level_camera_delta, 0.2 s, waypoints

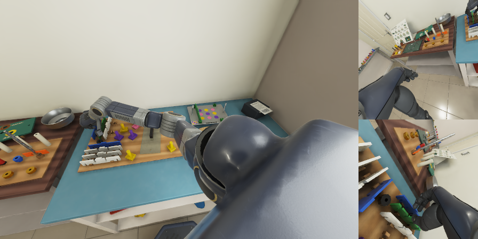R -455 518 486, -14 87 47, -98 -5 -20, 12, tips 14 33 124, 24 60 125, 6 61 126, -10 41 66, -21 39 60. L -495 319 -194, 0 100 0, 79 0 -62, 96, tips 15 12 123, 21 -106 124, 4 -106 125, -13 -107 122, -28 -104 102. Base. Head -52 44. Camera 602, 0 70 72, 100 0 0

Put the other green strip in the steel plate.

R500502500500500500499t500501500r500500500l500500500 L500500500500500500500 B500500500
